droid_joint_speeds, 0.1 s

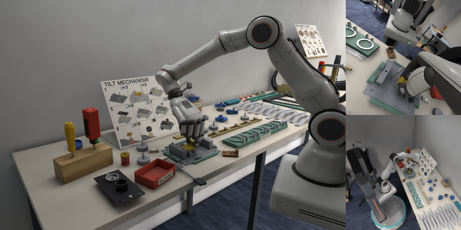R joints 1 34 87 -28 114 162, 533 6 47, 0 -6 -100, -93 37 -2, 8, tips 22 46 176, 22 86 178, 10 64 89, -14 61 79, -31 59 72. Torso joints 428. Base. Camera 134 880 476, 47 -83 -31, -87 -49 1

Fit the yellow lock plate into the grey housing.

[0.00, 0.04, 0.02, 0.04, -0.08, 0.03, 1.00, 0.000, 0.000, 0.000, 0.000, 0.000, 0.000, 0.000, 0.000, 0.000, 0.000, 0.000, 0.000, 0.000, 0.000, 0.000, 0.000, 0.000, 0.000, 0.00]
